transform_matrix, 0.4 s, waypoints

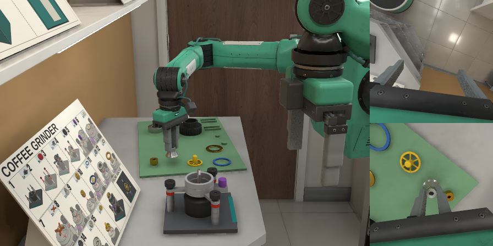R 563 -126 947, 0 0 -100, 72 70 0, 21. L 430 558 1201, 0 0 -100, 0 100 0, 110. Camera 674 1087 1457, -12 -93 -34, -99 13 -3
right matrix: -0.699 0.715 0.003 0.563 0.715 0.699 -0.001 -0.126 -0.003 0.002 -1.000 0.947; gripper: 0.021
left matrix: -1.000 0.001 0.001 0.430 0.001 1.000 0.004 0.558 -0.001 0.004 -1.000 1.201; gripper: 0.110

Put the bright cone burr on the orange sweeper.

right matrix: -0.699 0.715 0.004 0.552 0.715 0.699 -0.002 -0.033 -0.004 0.001 -1.000 1.009; gripper: 0.012
left matrix: -1.000 0.001 0.001 0.430 0.001 1.000 0.004 0.559 -0.001 0.004 -1.000 1.201
